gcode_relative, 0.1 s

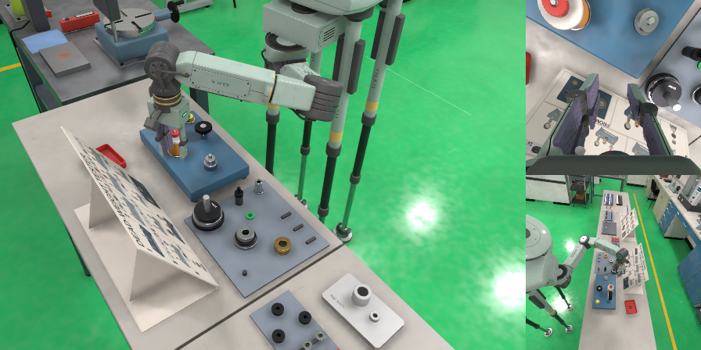R 678 10 155, 1 0 -100, -29 96 -1, 36. Base. Camera 1191 740 908, -55 -46 -70, -66 75 2

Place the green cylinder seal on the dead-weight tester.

G91 G1 X-7.0 Y22.2 Z-3.4 A-0.3 B-0.1 C2.7 S36.1
